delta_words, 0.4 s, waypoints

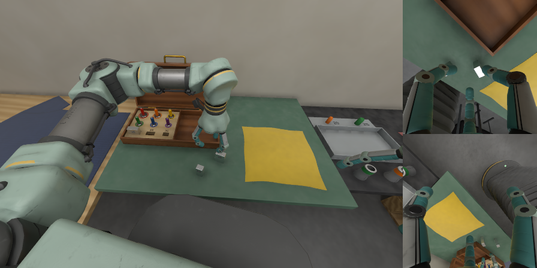R 400 330 138, -1 100 0, -96 -1 -26, 142, tips 0 -82 147, 71 41 147, -71 41 147. L 37 422 337, 0 100 0, 39 0 92, 54, tips 0 35 147, 31 -18 147, -30 -18 147. Base. Head 15 48. Camera 1387, 0 75 67, 100 0 0

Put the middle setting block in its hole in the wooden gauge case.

R left 1 L right 32 down 35 near 11 cw 2t500500500i500500500m500500499 B500500500 E499500
